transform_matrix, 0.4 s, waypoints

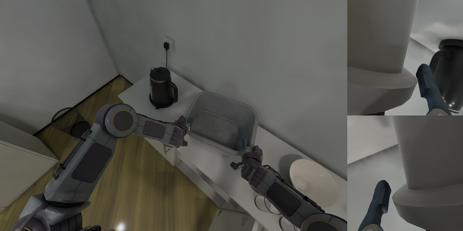R 587 -162 866, 88 4 -48, 4 99 17, 43. L 557 160 867, 87 11 -48, -22 96 -17, 34. Base. Camera 219 35 1478, 45 27 -85, 51 -86 0
right matrix: -0.476 0.040 0.879 0.587 0.165 0.985 0.044 -0.162 -0.864 0.166 -0.476 0.866; gripper: 0.043
left matrix: -0.440 -0.217 0.872 0.557 -0.255 0.961 0.111 0.160 -0.861 -0.173 -0.478 0.867; gripper: 0.034
base: 0.000 0.000 0.000

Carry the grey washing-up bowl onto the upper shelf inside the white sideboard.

right matrix: -0.484 0.039 0.874 0.587 0.170 0.984 0.051 -0.162 -0.859 0.173 -0.483 0.867; gripper: 0.000
left matrix: -0.446 -0.211 0.870 0.557 -0.251 0.962 0.104 0.160 -0.859 -0.172 -0.482 0.867; gripper: 0.000
